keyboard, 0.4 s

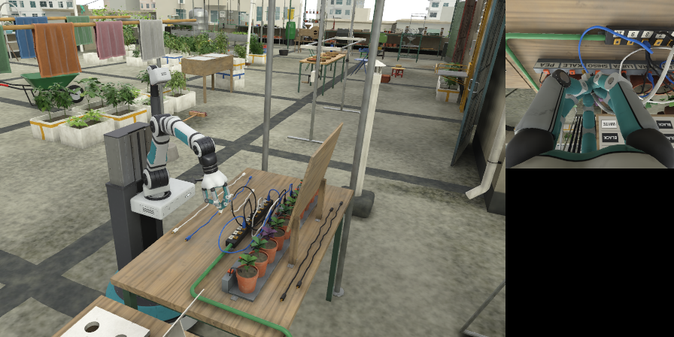R -108 752 1327, 26 96 -12, 95 -23 22, 4, tips 0 -7 138, 10 -5 145, 10 6 143, -8 8 143, -9 -3 145. Base. Camera 983, 1 40 92, 100 -3 0

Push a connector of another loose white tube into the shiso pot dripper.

> d80 f9 s13 i6 e20 l14 z27
